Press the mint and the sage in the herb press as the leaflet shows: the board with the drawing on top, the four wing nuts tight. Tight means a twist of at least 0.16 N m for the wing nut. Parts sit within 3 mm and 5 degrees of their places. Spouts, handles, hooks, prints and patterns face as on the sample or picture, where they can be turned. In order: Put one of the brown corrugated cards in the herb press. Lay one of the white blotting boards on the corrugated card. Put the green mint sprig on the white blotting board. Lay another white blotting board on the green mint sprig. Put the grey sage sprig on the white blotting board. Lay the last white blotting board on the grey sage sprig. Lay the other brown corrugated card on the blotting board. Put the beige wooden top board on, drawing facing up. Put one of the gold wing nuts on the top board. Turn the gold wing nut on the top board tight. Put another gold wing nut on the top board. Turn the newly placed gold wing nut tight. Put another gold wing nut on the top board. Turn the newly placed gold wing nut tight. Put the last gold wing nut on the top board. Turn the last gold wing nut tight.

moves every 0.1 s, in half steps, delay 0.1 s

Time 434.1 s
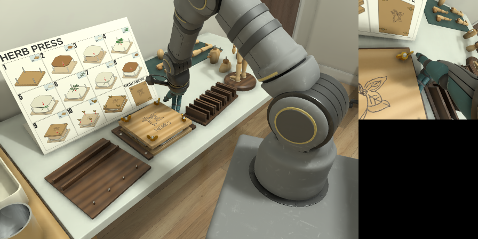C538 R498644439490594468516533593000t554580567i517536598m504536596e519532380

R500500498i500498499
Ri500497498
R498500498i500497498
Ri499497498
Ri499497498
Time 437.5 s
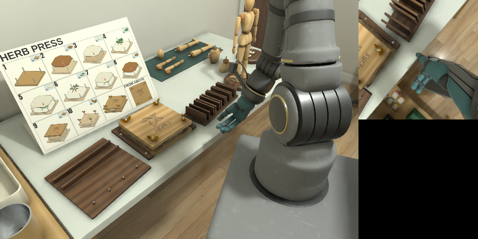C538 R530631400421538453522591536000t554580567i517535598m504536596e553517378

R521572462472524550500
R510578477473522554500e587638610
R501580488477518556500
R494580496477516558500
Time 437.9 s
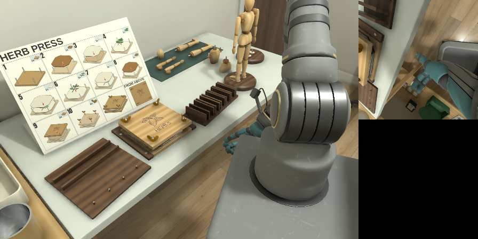C538 R533642395408506461498598519000t554580567i517535598m504536596e564534397

R492574497480514552500
R492564499482512547500
R492550499487510535500
R494534500490506525500
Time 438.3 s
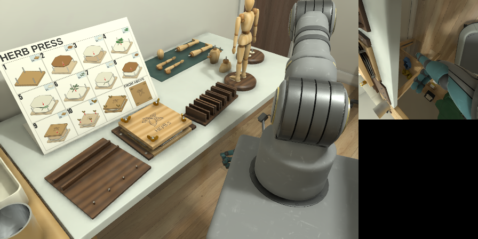C538 R533653395408475469470595509000t554580567i517535598m504536596e576560407

R496522500495504516500
hold
hold
hold
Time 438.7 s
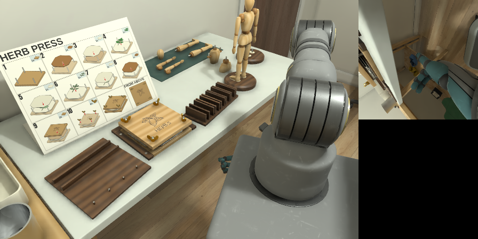C538 R532656395411465472462592507000t554580567i517535598m504536596e579570408

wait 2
Rt506492505i500507504m500503502
Rt510470519i501523509m500515507
Rt497444533i502538509m499529511
Rt466426532i500544502m499545508
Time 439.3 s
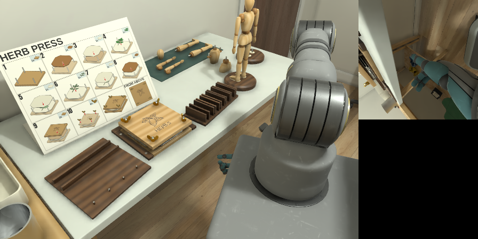C538 R532656395411465472462592507000t562564579i518550605m504545600e579571408

Rt454436519i499532497
Rt463459505m500522500
Rt482480497m500511498
Rt490492498
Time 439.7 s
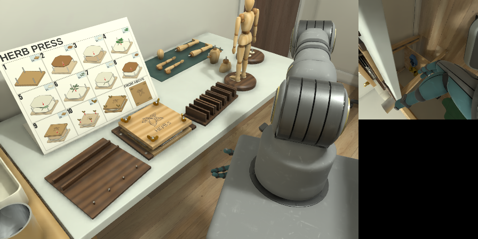C538 R532656395411465472462592507079t520494605i518588604m504585607e579571408

hold
hold
hold
hold
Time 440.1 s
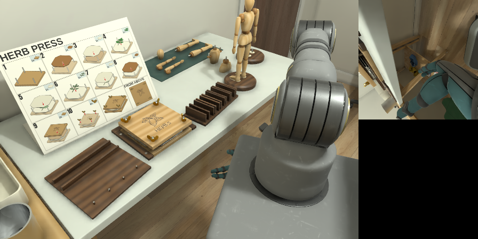C538 R532656395411465472462592507080t513489603i517589604m504589605e579571408

hold
hold
hold
hold
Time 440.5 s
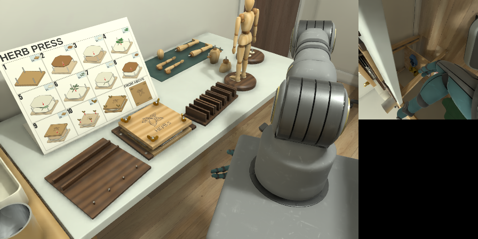C538 R532656395411465472462592507080t513489603i517589604m504589605e579571408

hold
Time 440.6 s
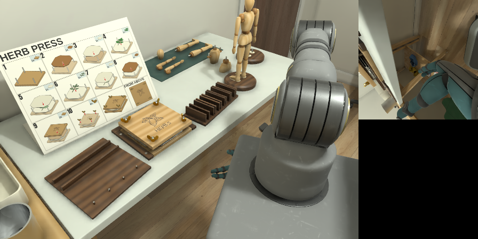C538 R532656395411465472462592507080t513489603i517589604m504589605e579571408

hold
hold
hold
hold
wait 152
done
